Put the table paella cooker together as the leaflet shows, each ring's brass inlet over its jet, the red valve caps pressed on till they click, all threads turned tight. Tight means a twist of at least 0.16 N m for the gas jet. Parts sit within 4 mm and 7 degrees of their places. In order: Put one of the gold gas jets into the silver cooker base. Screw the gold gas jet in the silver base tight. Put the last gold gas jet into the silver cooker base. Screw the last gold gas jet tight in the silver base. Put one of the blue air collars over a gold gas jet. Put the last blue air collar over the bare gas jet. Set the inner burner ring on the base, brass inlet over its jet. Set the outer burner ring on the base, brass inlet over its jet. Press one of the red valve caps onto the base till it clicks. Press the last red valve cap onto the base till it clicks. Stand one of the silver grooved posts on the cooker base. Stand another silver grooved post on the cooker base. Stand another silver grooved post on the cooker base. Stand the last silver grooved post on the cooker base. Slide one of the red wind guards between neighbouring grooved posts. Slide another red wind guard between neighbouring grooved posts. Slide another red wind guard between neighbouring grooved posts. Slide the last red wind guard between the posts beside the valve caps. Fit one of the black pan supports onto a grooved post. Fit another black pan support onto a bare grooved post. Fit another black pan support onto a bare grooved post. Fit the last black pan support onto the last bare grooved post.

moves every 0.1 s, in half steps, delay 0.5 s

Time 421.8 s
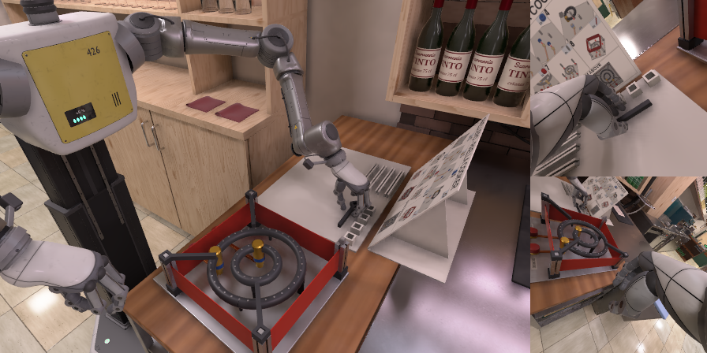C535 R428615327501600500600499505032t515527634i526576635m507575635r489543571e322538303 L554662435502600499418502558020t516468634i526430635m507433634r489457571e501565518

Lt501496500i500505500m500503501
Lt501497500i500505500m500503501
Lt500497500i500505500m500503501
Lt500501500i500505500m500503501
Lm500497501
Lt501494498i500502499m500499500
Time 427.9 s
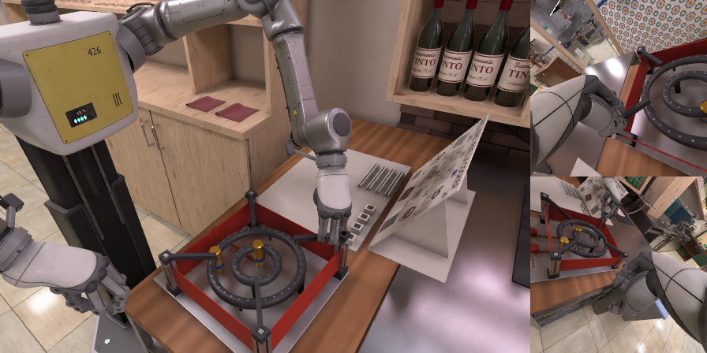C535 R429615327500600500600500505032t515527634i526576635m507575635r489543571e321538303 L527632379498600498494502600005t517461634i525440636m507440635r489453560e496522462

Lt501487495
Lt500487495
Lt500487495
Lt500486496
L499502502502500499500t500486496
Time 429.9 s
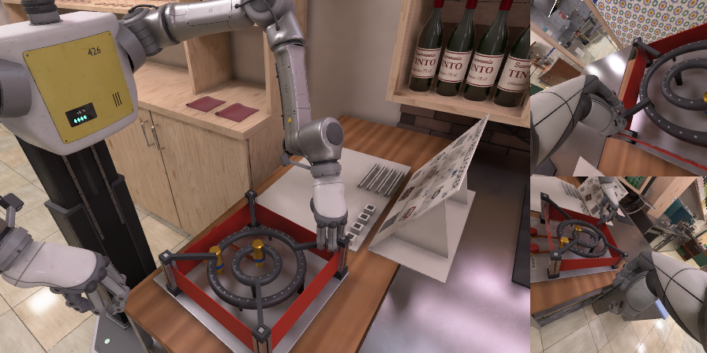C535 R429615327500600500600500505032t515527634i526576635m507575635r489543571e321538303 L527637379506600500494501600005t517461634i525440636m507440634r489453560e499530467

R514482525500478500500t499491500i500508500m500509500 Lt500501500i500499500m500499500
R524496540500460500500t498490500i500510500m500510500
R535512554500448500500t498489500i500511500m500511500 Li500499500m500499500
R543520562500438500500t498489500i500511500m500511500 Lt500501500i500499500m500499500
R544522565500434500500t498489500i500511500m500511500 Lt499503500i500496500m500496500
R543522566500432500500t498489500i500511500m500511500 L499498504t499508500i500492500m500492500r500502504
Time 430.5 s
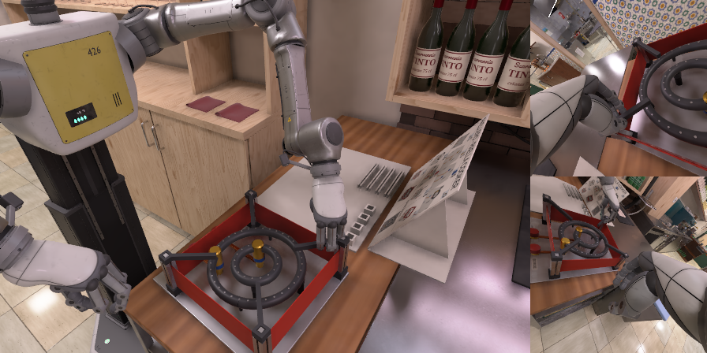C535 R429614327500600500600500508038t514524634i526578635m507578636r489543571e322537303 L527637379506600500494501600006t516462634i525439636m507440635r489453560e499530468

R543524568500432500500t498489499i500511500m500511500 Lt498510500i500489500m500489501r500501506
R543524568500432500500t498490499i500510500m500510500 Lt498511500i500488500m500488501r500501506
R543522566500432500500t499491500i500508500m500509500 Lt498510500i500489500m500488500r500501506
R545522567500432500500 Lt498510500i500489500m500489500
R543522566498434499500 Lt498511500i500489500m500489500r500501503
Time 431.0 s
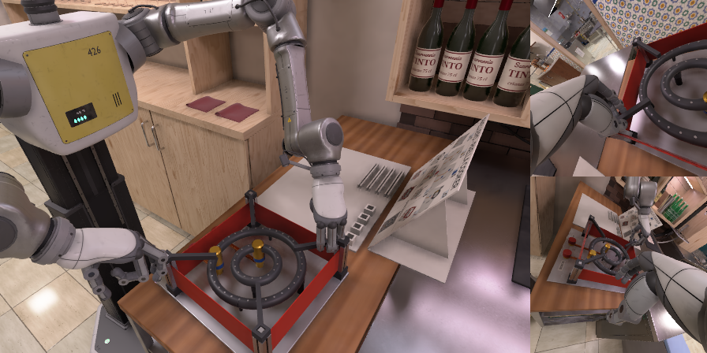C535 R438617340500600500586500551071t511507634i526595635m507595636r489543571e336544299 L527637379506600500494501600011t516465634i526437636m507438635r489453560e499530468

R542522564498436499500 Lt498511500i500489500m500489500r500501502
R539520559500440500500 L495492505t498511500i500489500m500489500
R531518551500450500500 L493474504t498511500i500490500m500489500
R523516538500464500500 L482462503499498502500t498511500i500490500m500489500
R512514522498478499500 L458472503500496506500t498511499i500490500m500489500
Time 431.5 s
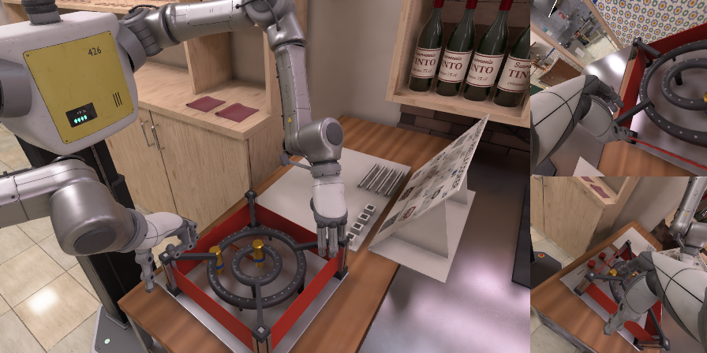C535 R450624356500600501541499591103t509492634i526611635m507610636r489543571e363555298 L527637379506600500494501600045t514480634i526419636m507419635r489456569e499530468

R505512512498490499500 L442490500502494509500t498510499i500490500m500489500
R500510506 L448502502500496508500t499508499i500492500m500491500
R499506502500500500500 L466502501500498506500t499504500i500495500
L480502503
R499500502 L487500501499498502500
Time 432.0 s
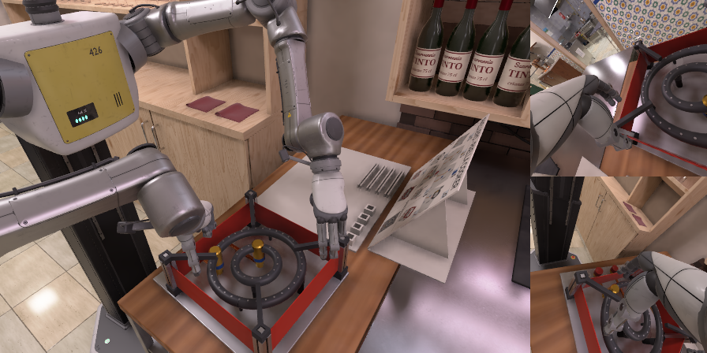C535 R459629370500600501495499600103t509492634i526610636m507611636r489543571e387564305 L526633379506600499494501600080t511498634i526402636m507402635r489457571e499526469

Re508496502
hold
L497496503
hold
hold
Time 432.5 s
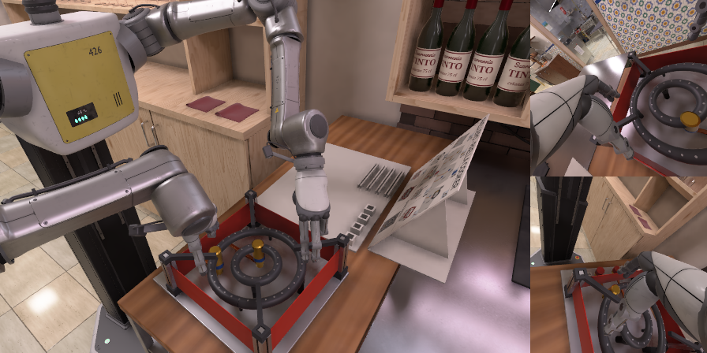C535 R460632371500600500490500599103t509492634i526610636m507611636r489543571e390566307 L516632379500600500491500600103t509509633i526391636m507389636r489457571e500527472

hold
R498510499 L497510503
R498520499 L497520503
R498532499 L497532503
R499536502 L498536501
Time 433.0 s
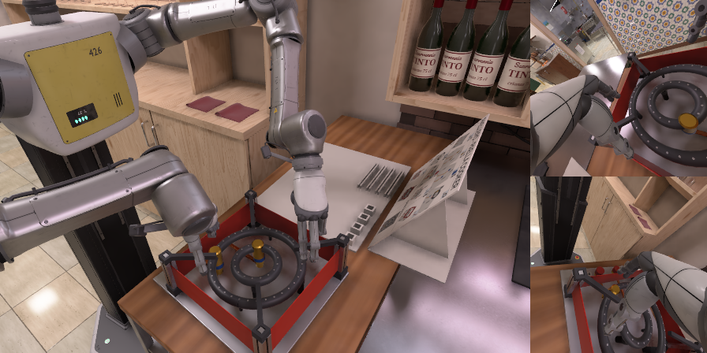C535 R460632371500600500490500599103t509492634i526610636m507611636r489543571e390565307 L515632379500600500490500599102t509508633i526392636m507389636r489457571e501528474

R497534503 L499534502
R495528503 L499528504
R491518502 L503518505
R487508501 L507508504
R485500500 L510502503
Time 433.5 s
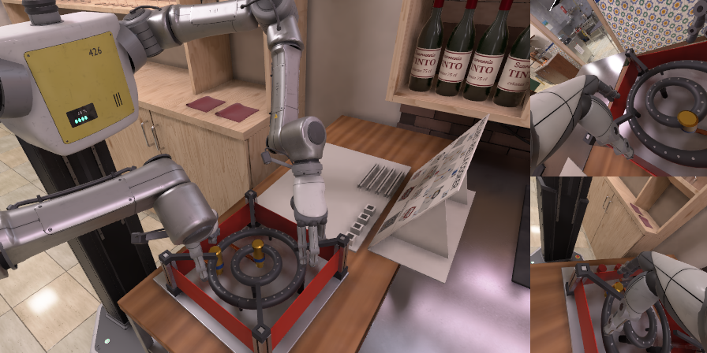C535 R460637371500600500490500599103t509492634i526610636m507611636r489543571e390567307 L515637379500600500490500599102t509508633i526392636m507389636r489457571e501532474

R485500500 L512500503
R487500501 L512498503
R487498501 L512498503
R489498501i501502500 L509498505
R489498501 L507498506t499504499m498497499
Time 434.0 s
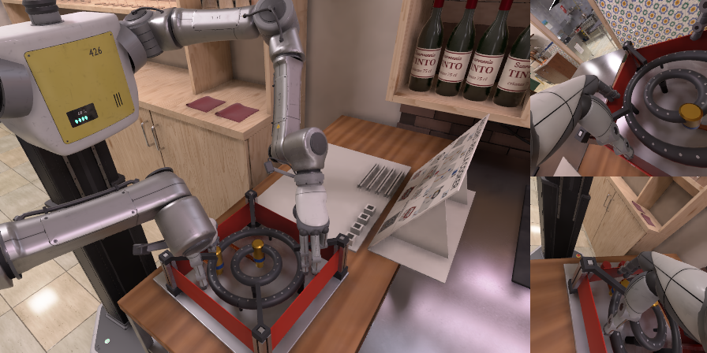C535 R458642371500600500490500600103t509492634i526610636m507611636r489543571e389571308 L517642379499600500490500599102t509508634i526392636m507389636r489457571e502539474

Ri502504499 Lm497497499
Rt500497499i503505498 Lt499506498m497496499
Ri504506498 Lm496495499
Ri504506498 Lt499507498
Rt499496499i504507498 Lt499508498
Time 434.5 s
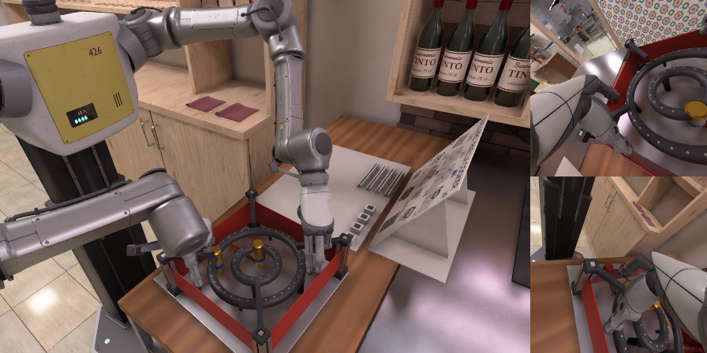C535 R456642370500600500490500599100t509493634i524608636m507611636r489543571e387571307 L519642379499600500490500600098t509505634i526392636m509392636r489457571e501537472

R498500501t499495499i504507498 L501498504m496494499
R499500502i504507498 L497498503t499509497m496494500
R501500502t499494498 L495498505m496493500
R503500503i503507498 L495498505t499509497
R503498503 L495498505t499508497m498493499
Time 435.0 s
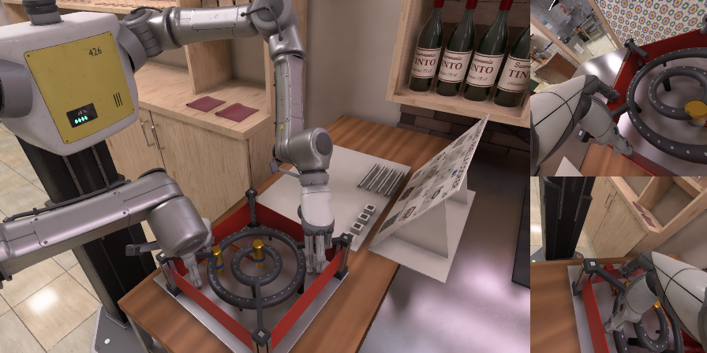C535 R456642370500600500490500599100t509494634i524608636m507611636r489543571e387571306 L519642379499600500490500600098t509505634i526392636m508391635r489457571e501537471

R501498502
R501498502 L495498505t499506498
R501498504t500497499i501505498 Lt499504498m500494499
R501498504t500498499i500504498 L495498503t500502499
R501498502t500499499 L495498503t500500501m501496499
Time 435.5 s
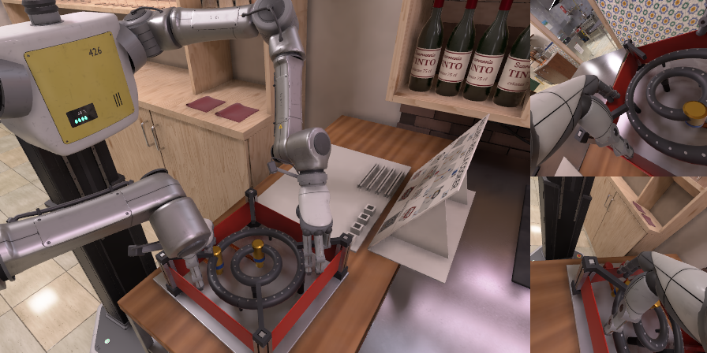C535 R457643370500600500490500600104t509491633i527611635m507611636r489543571e387571307 L518642379500600500490500600101t509508633i526392636m505390636r489457571e502538472

R501498502t500501500 Lt500498501
R501498502t500501500i500505498 L495500503t500497501
R501498502t500502501 L495500503m500498500
R501498502i500504498 L493498502t500498500m500499500
R503498503t500501501i499501500 Lt500501500
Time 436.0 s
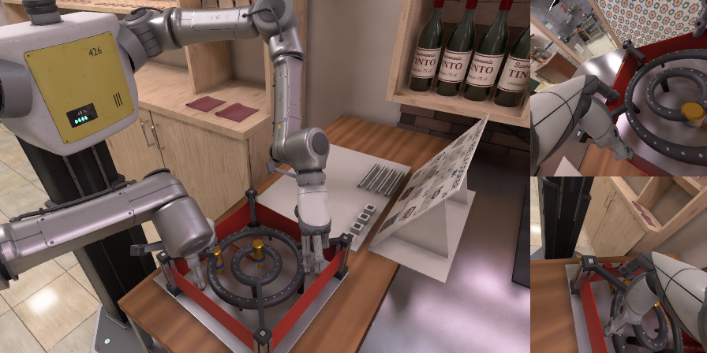C535 R458643370500600500490500599104t509489632i527611635m507611636r489543571e388571307 L517642379500600500490500599104t509510632i526392636m505387635r489457571e502538473

Ri499500500 L493500502t500502500m501500500
R501498502 L493500502m501501500
R501498502 L493498502t500501500m500502500
R501496502 L493494502m500503500
R501490502 L491490502
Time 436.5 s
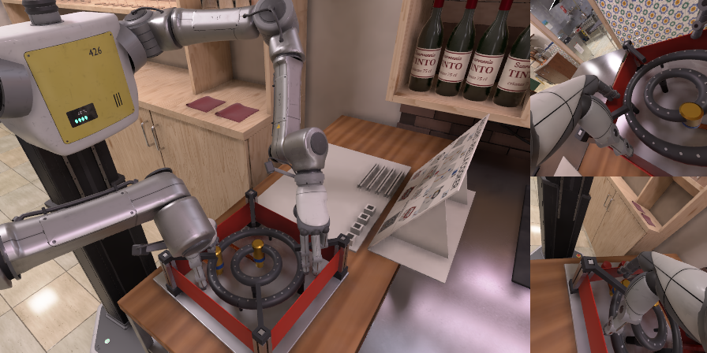C535 R458643371500600500490500599103t509491633i526611635m507611636r489543571e389571308 L517642379500600500490500599101t509506634i526392636m506386635r489457571e502539474

R501472502 L493476502
R499454502e509474498 L495458503
R498436499e502458492 L497438503
R499424498500502500500 L500428508
R496424486500512500500 L509428526500504500500
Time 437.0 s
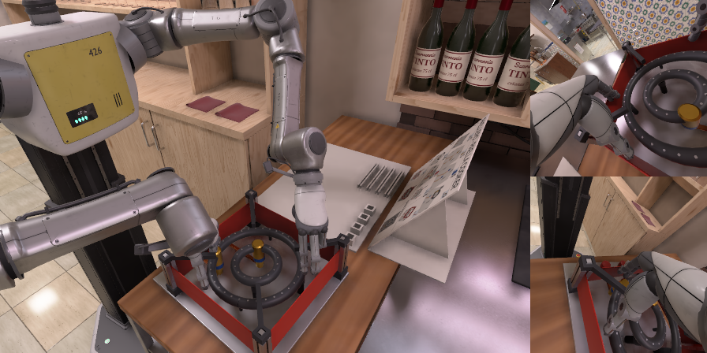C535 R459642371500600500490500599103t509491634i525611635m507611636r489543571e389571308 L516642379500600500490500599102t509509633i526392636m507389635r489457571e502539474

R493434473500522500500 L518436547502508501500
R491456460500532500500 L528454570502510501500
R490480454500536500500 L536470585500512500500
R491492450500538500500 L541486597500514500500e492466523
R493496450500538500500 L546492600502514501500e509498555
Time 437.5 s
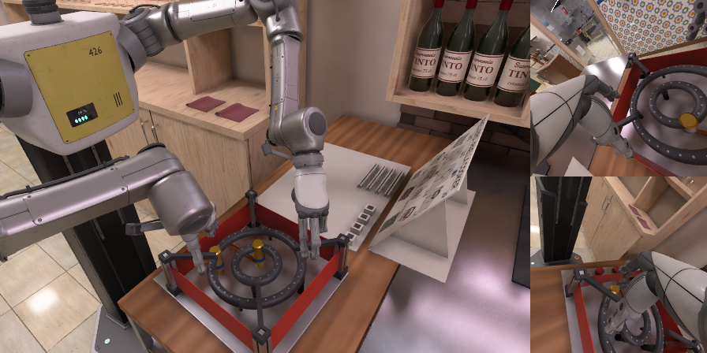C535 R460628370500600500491500600103t509492634i525611635m507611636r489543571e389563306 L516629380500600499490501599102t509508633i526391636m507389635r489457571e501528475

R493496452500538500500 L546496602502514501500e519520572
R492496454500538500500 L544500602501514502500e517526571
R491496452500540500500 L536500587501512502500e513524558
R490496449500540500500 L526498568501510502500e509520540
R488496449500538500500 L518498547502508501500e507516521
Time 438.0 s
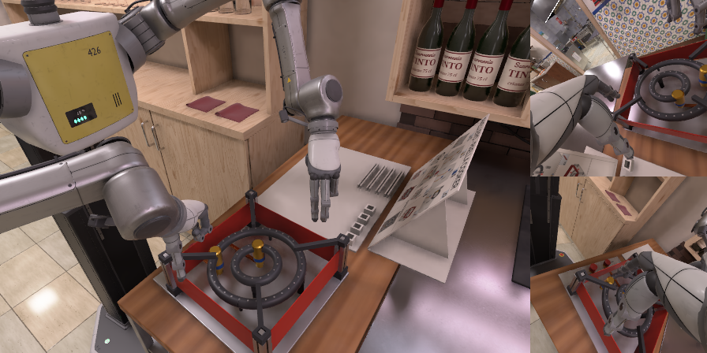C535 R458620358500600500521500598103t509492634i525611635m507611636r489543571e377556301 L525620398501600499500501600102t509508633i526391636m507389635r489457571e496509478

R490496449501538498500 L512500530e504512509
R491498450499538498500 L506500516502502501500e503512503
R491496450498540499500 L502498509e503510503
R491496452500538500500 L500498506e504510501
R489496451500538500500 Le504512501
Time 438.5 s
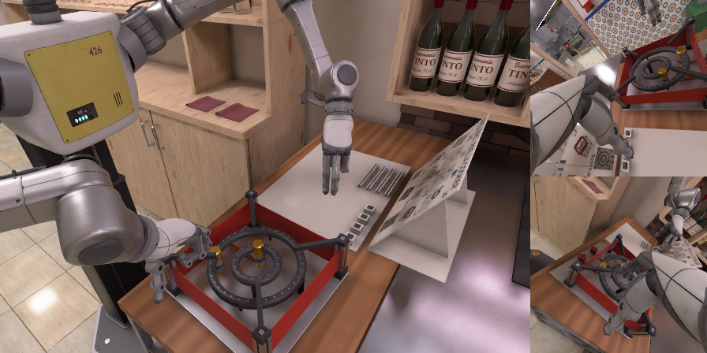C535 R456620346500600500553500585103t509492634i525611635m507611636r489543571e364552298 L534619419500600499511501599102t509508633i526391636m507389635r489457571e499512496

R489496451498538499500
R490496454498538499500
R493496459499532498500
R493496467501526498500
R494498477500520500500
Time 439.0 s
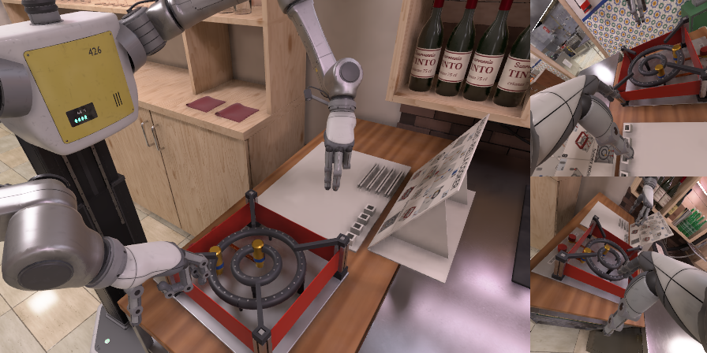C535 R454619332500600501578500562103t509492634i525611635m507611636r489543571e353548297 L536619422500600500512500599102t509508633i526391636m507389635r489457571e499514500

R498498487498512499500
R498498493498506499500
R499498498498504499500
hold
R498498501
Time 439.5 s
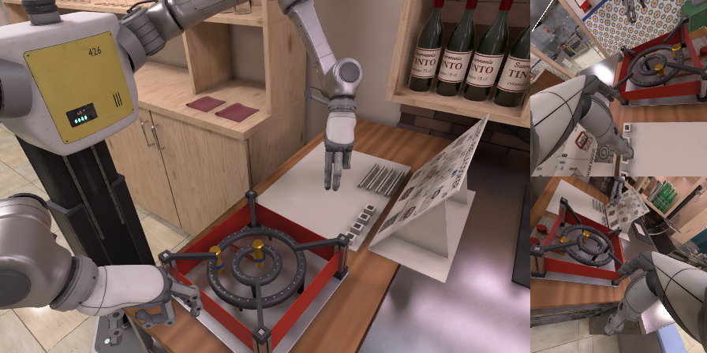C535 R452619321500600501593500537103t509492634i525611635m507611636r489543571e345546298 L536619422500600500512500599102t509508633i526391636m507389635r489457571e499515501

hold
hold
hold
hold
hold
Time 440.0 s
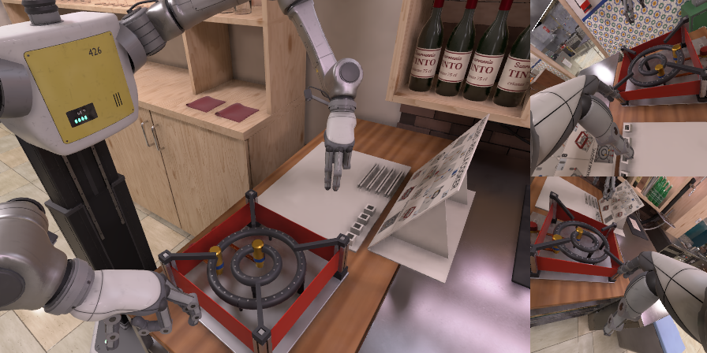C535 R452619319500600500595500533103t509492634i525611635m507611636r489543571e344547298 L536619422500600500512500599102t509508633i526391636m507389635r489457571e499515500

R499498504 L499498502
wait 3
R500488515500492500500 L493492490
R502480530500482500500 L486486475498496499500e503506490
R507488550500464500500 L477492456500494500500e506516487
R510506567500450500500 L468508445500492500500e510528478
R512520580500440500500 L464518429500490500500e509528461
R513524587499436502500 L459526418498486499500
R512522591501434502500e584528503 L456526413498486499500
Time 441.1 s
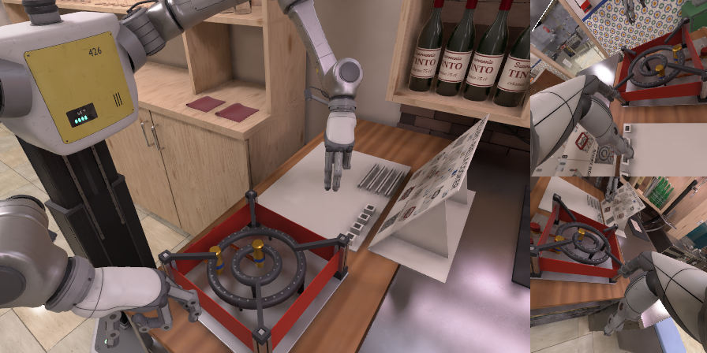C535 R452618321500600500593500536103t509492634i525611635m507611636r489543571e344546298 L535618421500600500512500599102t509508633i526391636m507389635r489457571e499515500

R514520591502434501500 L452526414498486499500
R511522593502434501500 L453526416500488500500
R512520591500434500500 L457522419498488499500
R510522588499436502500 L465522434499490498500
R512520582499440502500 L474518453498492499500
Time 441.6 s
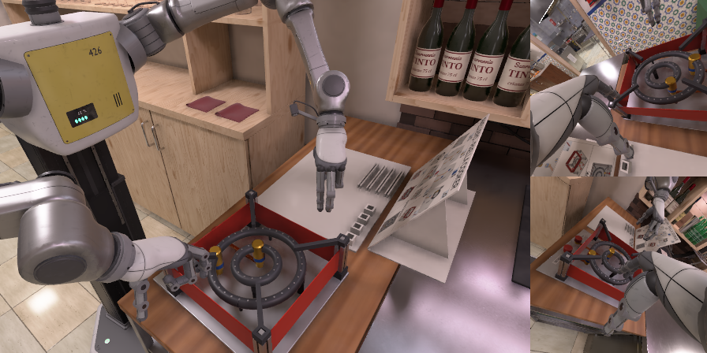C535 R455621339500600499566500575103t509492634i525611635m507611636r489543571e355550298 L527622403500600500503500600102t509508633i526391636m507389635r489457571e501519493

R509518569500452500500 L482514470498494499500
R508516552500464500500 L487514482
R503514534500478500500 L490510491
R501512519500488500500 L495508496
R498510508500494500500 L498504499
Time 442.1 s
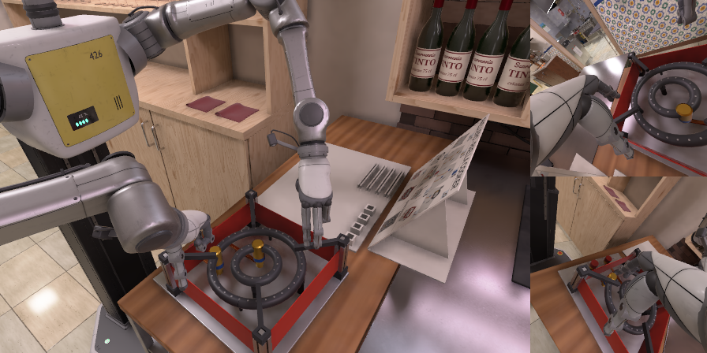C535 R458627361500600500514500599103t509492634i525611635m507611636r489543571e377558301 L517628383500600500492500600102t509508633i526391636m507389635r489457571e499523476

R498506501e509500507 L498502499
R498502501
R499500502
hold
hold
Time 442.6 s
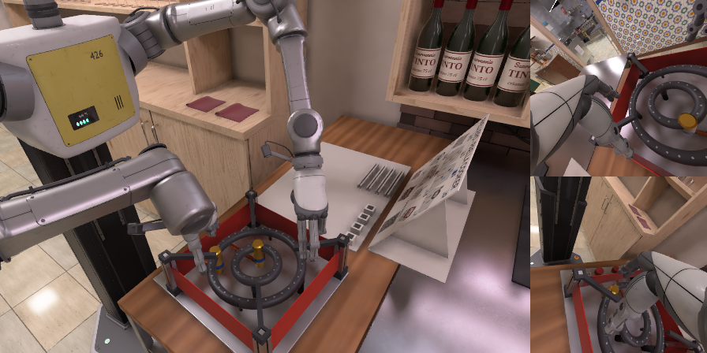C535 R460631371500600500490500600103t509492634i525611635m507611636r489543571e390564306 L515632379500600500490500600102t509508633i526391636m507389635r489457571e499527471

hold
hold
R498508501 L499508504
R498520501 L499520502
R499532504 L499532502
R499536502 L499536502
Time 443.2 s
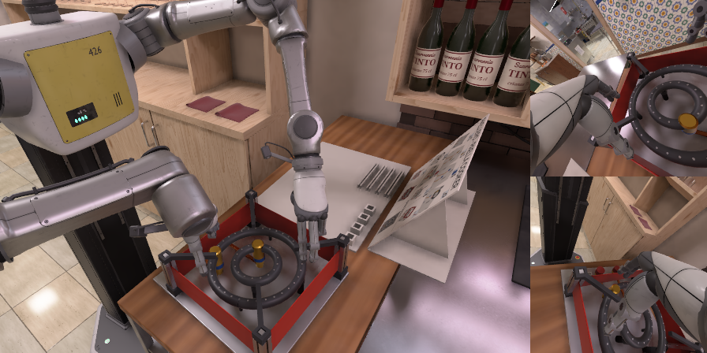C535 R460632371500600500489500599103t509492634i525611635m507611636r489543571e390564307 L515632378500600500490500600102t509508633i526391636m507389635r489457571e500527471

R498536501 L499536502
R495530503 L499530504
R491518504 L503518503
R487506501 L510506503
R485500500 L512500503
R485500500 L512500503
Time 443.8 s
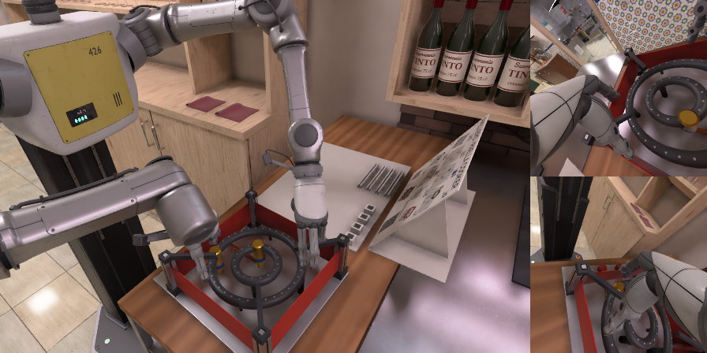C535 R460638371500600500489500599103t509492634i525611635m507611636r489543571e390568307 L515638378500600500490500600102t509508633i526391636m507389635r489457571e501532471

R487500501 L512498503
R487498501 L511498505
R489498501i502501500 L509498505
R491498502 L509498505t499504499m498497500
R493500502i503503499 Lm497497500
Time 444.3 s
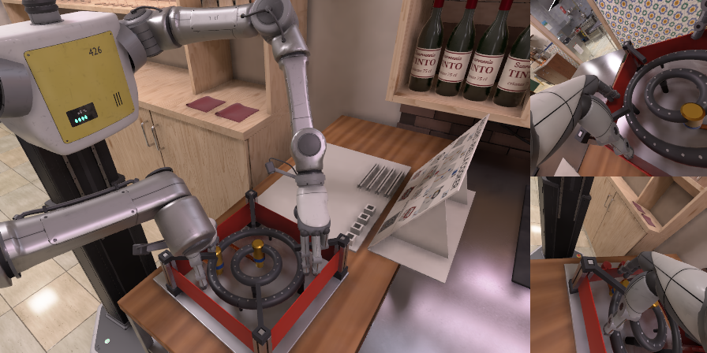C535 R458643371500600500489500599103t509492634i525611635m507611636r489543571e389570307 L517642379500600500491500600102t509508634i526391636m507389635r489457571e501537471

Rt500498500i503504499 L507498504501498498500t499506498m496496500
Rt500497499i504505498
Ri504506498 L505498504t499507498m496496500
Ri504506498 Lt499507498m496495500
Ri504508497 Lt499508498m495495500
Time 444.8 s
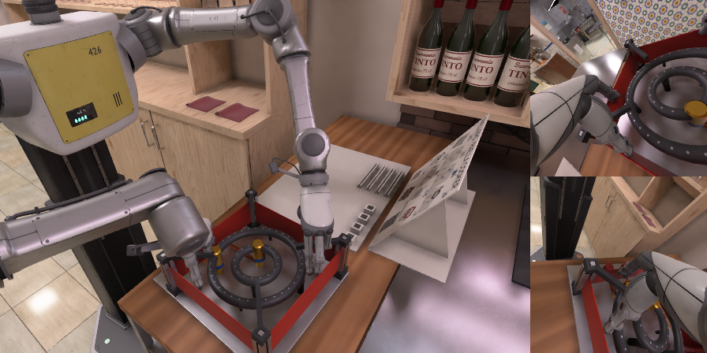C535 R456642371501600500489500599100t509493634i524608636m507611636r489543571e387570307 L519643379499600500491500600097t509505634i526391636m509391635r489457571e501538471

R498500501t499496499 L503498505t499508497
R499500502i504509497 L498498506t499509497m495494499
R502500501i504509497 L498498506
Ri504510496 L498498506t499509496
R499498502i503509496 L498498506t499509497m497494499
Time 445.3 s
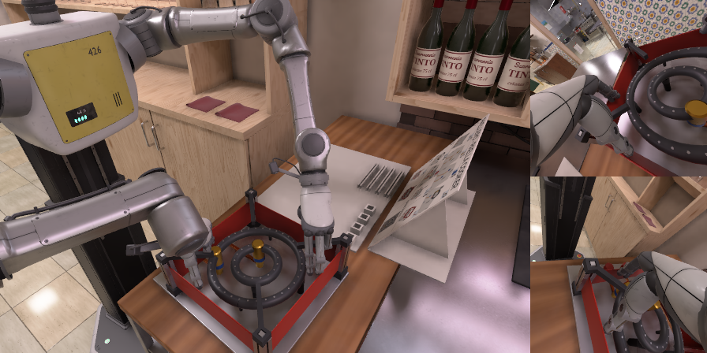C535 R456642371501600500489500599100t509493634i525607637m507611636r489543571e387570307 L519643379500600500491500600098t509505634i526391636m508391636r489457571e501538470

R499498502t499496499i502509496 L496498505t499507498m498494499
R501498502i502510495 Lt499505499
Ri501511495 L496498505m500495499
R501498502t500496499i501511495
Ri501511495 L497496503t499504498m501496499
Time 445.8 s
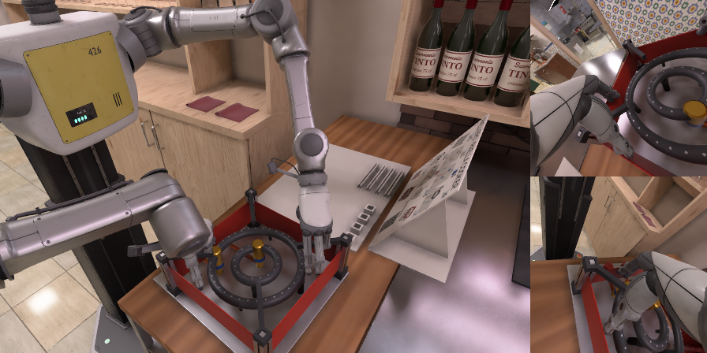C535 R457643370500600500490500599101t509492634i527609636m507611636r489543571e388570307 L518643379500600500491500600101t509507633i526391636m505390636r489457571e501537471

R501498504i501511495 Lm501498499
R501498504i501511495 L495498503t500503499
R501498504t500499499i501510494 L495498503t500501500m501499500
R501498504 L495498503m501499500
R501498504 L495498503t500499500m501500500
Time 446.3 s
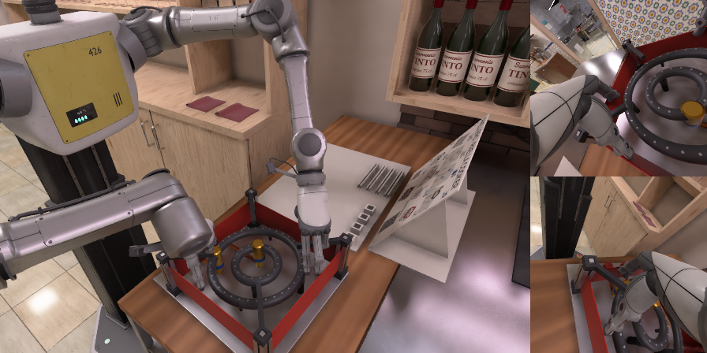C535 R457643370500600500489500599104t509491633i527612635m507611636r489543571e388570307 L517643379500600500490500599103t509508633i526391636m505387635r489457571e501537471

R501498504t500502501i501503499 L495498503t500499500
R501498504 L495498503t500498500m500502500
R501498504i500499501 L493496502t500500501m500502501
R503494505i500497502 L493494502m500502501
R505490505i500496503 L494490500
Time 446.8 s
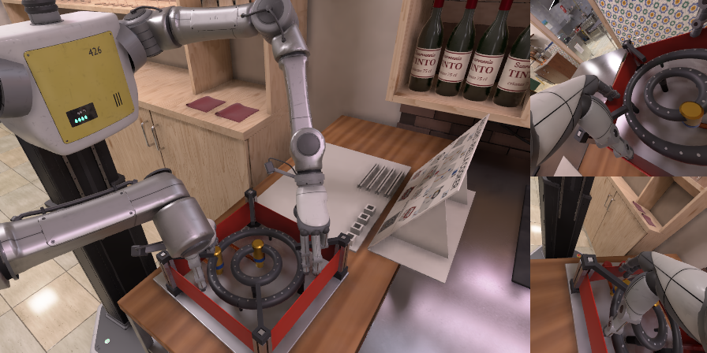C535 R458643370500600500490500599104t509489632i526617632m507611636r489543571e389570307 L517643379500600500490500599104t509509633i526391636m507386635r489457571e501537471

R503472505i500496502 L496474501
R501454502i500496502e505470495 L496456501
R498434501i500497501 L497438503
R497426497500504500500 L500428508
R496426486500514500500 L509428526500504500500
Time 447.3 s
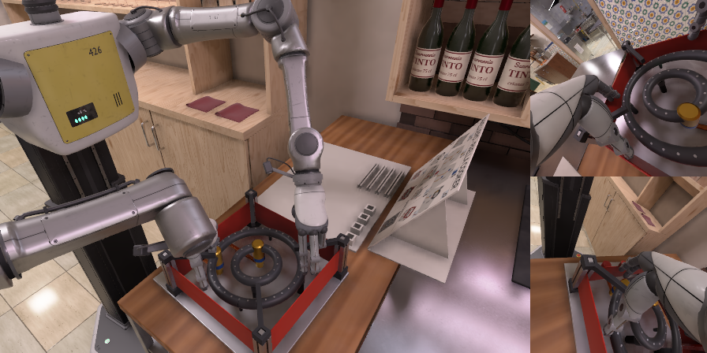C535 R459642371500600500490500599104t509491633i526617632m507611636r489543571e389570308 L516642379500600500490500599103t509508633i526391636m507388635r489457571e501536471

R496436472500524500500 L518434545500508500500
R493456460500530500500 L530454569502510501500
R492478454500536500500 L540470586501512502500
R491492452499538502500 L545486598501514502500
R491496450500538500500e452484486 L548492601499516502500
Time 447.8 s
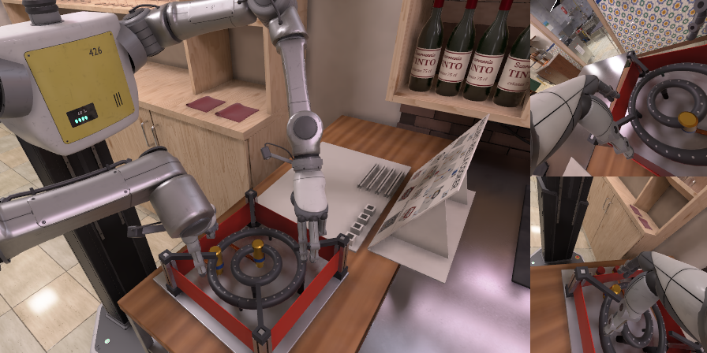C535 R459630371500600500490500600104t509491633i526611635m507611636r489543571e389563306 L515631379500600500490500599102t509508634i526391636m507389636r489457571e500526472

R491496452500538500500e453484489 L546494600500516500500
R491496450500540500500e453484489 L544496596500514500500e507518564
R489496451500540500500 L535494581502510501500e506528560
R490498449500538500500 L529500566502508501500e505534549
R491494450501538498500 L521494543500506500500e504522530
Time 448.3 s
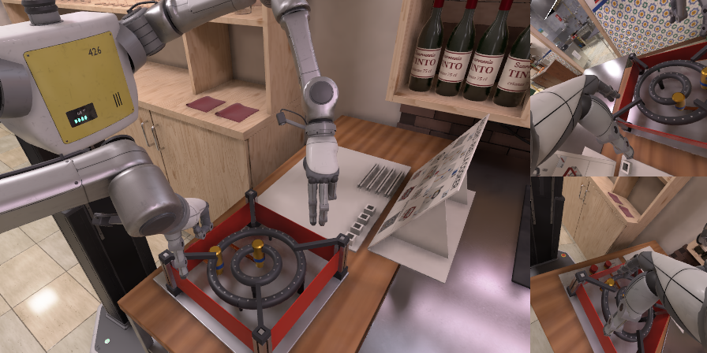C535 R458621360500600500517500598104t509491633i526611635m507611636r489543571e377556301 L523620396500600500499500600102t509508634i526391636m507389636r489457571e500517487

R490496449501538498500 L513498529499504502500e504518516
R490496449498538499500 L506498516501504502500e503514505
R490498449498538499500 L504498509502502501500e504516501
R491498452498540499500 L501498504e502512499
R491496450500540500500 L499498504e501504496
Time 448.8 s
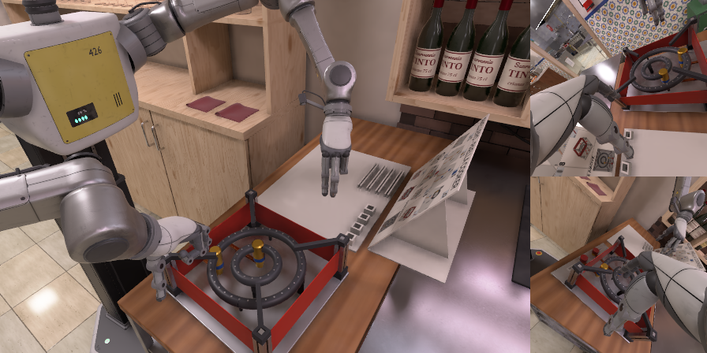C535 R456620347500600500550500587104t509491633i526611635m507611636r489543571e364551298 L534619418500600500510500599102t509508634i526391636m507389636r489457571e501521504

R491496452500538500500
R490496454499536498500
R491496458499532498500
R493496467500526500500
R496496478500520500500
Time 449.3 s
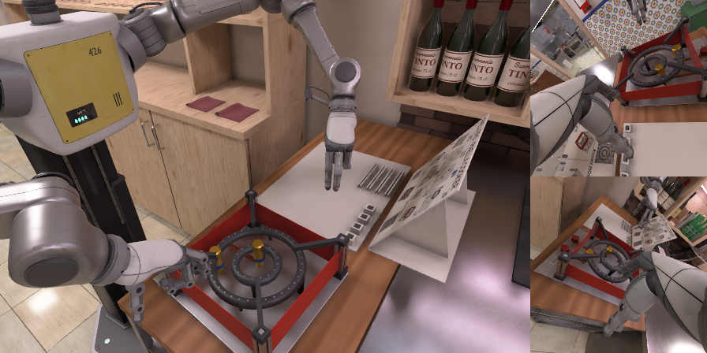C535 R454620334500600500576500565104t509491633i526611635m507611636r489543571e353547298 L536619422500600500513500599102t509508634i526391636m507389636r489457571e501523508

R498498487498512499500
R498498493498506499500
R497498497498504499500
R496498499
hold
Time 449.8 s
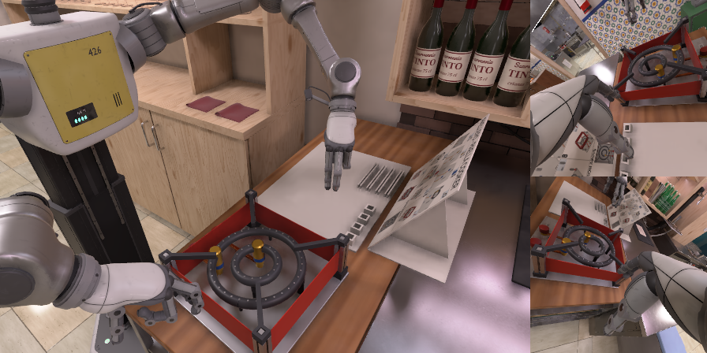C535 R452619322500600501592500539104t509491633i526611635m507611636r489543571e345545298 L536619422500600500513500599102t509508634i526391636m507389636r489457571e501523508

R498498501500500500500
hold
hold
hold
hold
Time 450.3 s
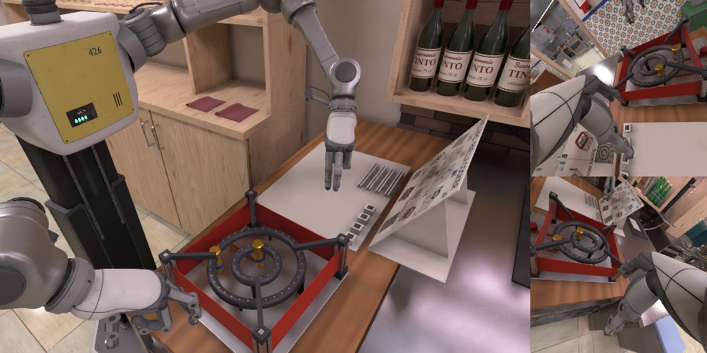C535 R452619320500600500595500532104t509491633i526611635m507611636r489543571e344545298 L536619422500600500513500599102t509508634i526391636m507389636r489457571e501523508

hold
hold
hold
hold
hold
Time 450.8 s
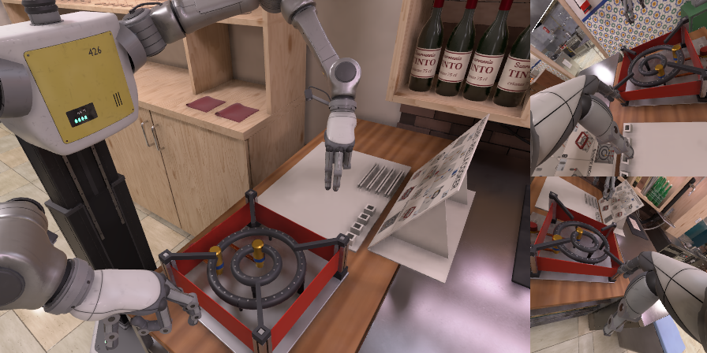C535 R452619319500600500595500532104t509491633i526611635m507611636r489543571e344545298 L536619422500600500513500599102t509508634i526391636m507389636r489457571e501523508

hold
hold
hold
hold
hold
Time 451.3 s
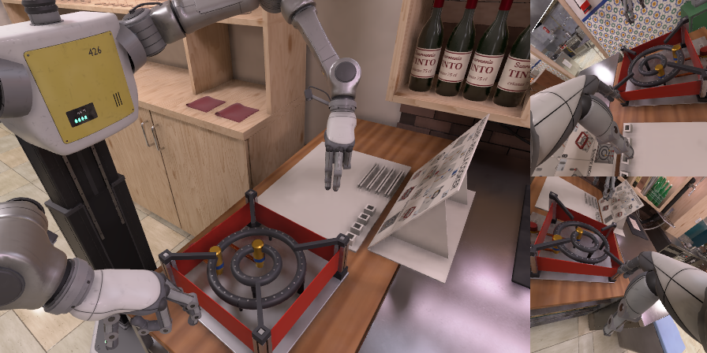C535 R452619319500600500595500532104t509491633i526611635m507611636r489543571e344545298 L536619422500600500513500599102t509508634i526391636m507389636r489457571e501523508

done
